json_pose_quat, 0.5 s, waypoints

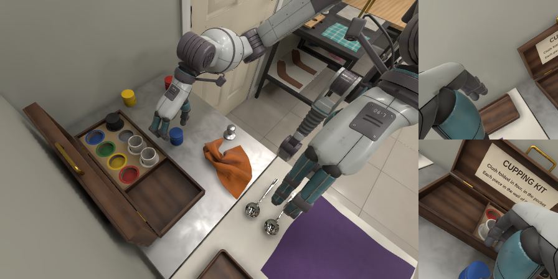R 669 -403 97, 0 0 -100, 100 -1 0, 59, tips 21 18 153, 30 98 155, 5 98 154. L 681 -28 343, 0 0 -100, -100 0 0, 119, tips 22 14 152, 30 -130 154, 6 -130 154. Base. Camera 931 -65 674, -45 -32 -83, -68 73 8
{"right": {"position": [0.669, -0.403, 0.097], "rotation": [0.001, 0.709, 0.705, 0.000], "gripper": 0.059, "thumb": [0.021, 0.018, 0.153], "index": [0.030, 0.098, 0.155], "middle": [0.005, 0.098, 0.154]}, "left": {"position": [0.681, -0.028, 0.343], "rotation": [0.000, -0.707, 0.707, -0.001], "gripper": 0.119, "thumb": [0.022, 0.014, 0.152], "index": [0.030, -0.130, 0.154], "middle": [0.006, -0.130, 0.154]}, "base": [0.000, 0.000, 0.000]}

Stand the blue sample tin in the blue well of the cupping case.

{"right": {"position": [0.659, -0.403, 0.087], "rotation": [-0.004, 0.709, 0.705, -0.003], "gripper": 0.060}, "left": {"position": [0.682, -0.028, 0.341], "rotation": [0.000, -0.707, 0.707, 0.000]}}
